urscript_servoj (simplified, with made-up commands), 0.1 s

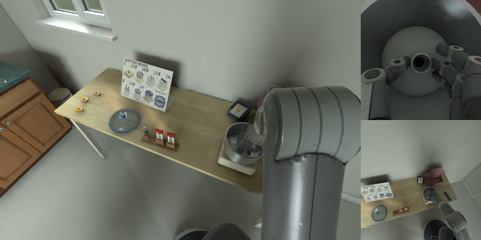R joints -56 35 -23 121 -70 -6 170, 546 315 156, 44 18 -88, 54 -84 9, 33, tips 0 -30 177, 30 36 178, 0 26 178, -30 36 178. Torso joints 886. Base. Head 48 51. Camera -9 213 909, 42 47 -78, 74 -67 0
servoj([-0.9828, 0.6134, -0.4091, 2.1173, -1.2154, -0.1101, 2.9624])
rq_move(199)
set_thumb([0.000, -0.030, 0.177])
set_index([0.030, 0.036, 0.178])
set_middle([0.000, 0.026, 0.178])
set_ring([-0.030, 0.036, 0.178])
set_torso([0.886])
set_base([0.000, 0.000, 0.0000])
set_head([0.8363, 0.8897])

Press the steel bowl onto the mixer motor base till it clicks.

servoj([-0.9846, 0.6138, -0.4082, 2.1170, -1.2147, -0.1096, 2.9618])
rq_move(198)
set_thumb([0.000, -0.029, 0.176])
set_index([0.030, 0.038, 0.178])
set_middle([0.000, 0.029, 0.178])
set_ring([-0.030, 0.038, 0.178])
set_base([0.000, 0.000, 0.0001])
